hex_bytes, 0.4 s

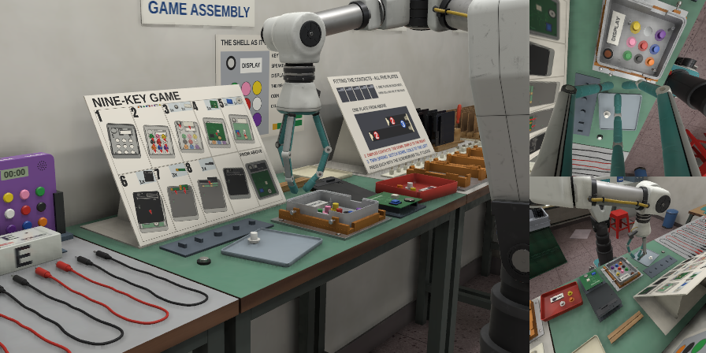R 67 281 1157, 1 100 0, 56 0 -83, 19, tips 0 -16 199, 14 8 199, -13 8 199. Camera 1151, 0 22 98, 100 -1 0

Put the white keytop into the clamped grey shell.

3DA8EB8807FF7FC81DE45800800800800800800800800800
